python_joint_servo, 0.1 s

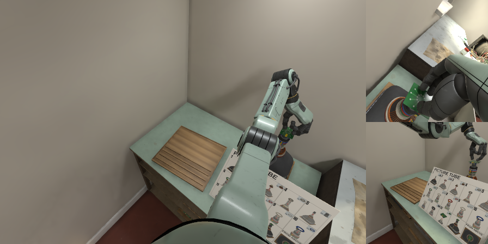R joints 7 64 41 -39 -106 86, 788 -208 318, 1 -1 -100, -24 -97 0, 23, tips 20 34 149, 31 76 150, 8 76 150, -13 49 80. Torso joints 681. Base. Camera 103 34 902, 62 30 -72, 43 -90 0
arm.servo_j([0.115, 1.120, 0.719, -0.677, -1.853, 1.508])
arm.gripper.move(0.023)
arm.move_thumb(0.020, 0.034, 0.149)
arm.move_index(0.031, 0.076, 0.150)
arm.move_middle(0.008, 0.076, 0.150)
arm.move_ring(-0.013, 0.049, 0.080)
torso.move(0.681)
base.move(0.000, 0.000, 0.000)

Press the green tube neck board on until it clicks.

arm.gripper.move(0.017)
arm.move_thumb(0.020, 0.036, 0.149)
arm.move_index(0.031, 0.075, 0.150)
arm.move_middle(0.009, 0.076, 0.150)
arm.move_ring(-0.013, 0.048, 0.080)
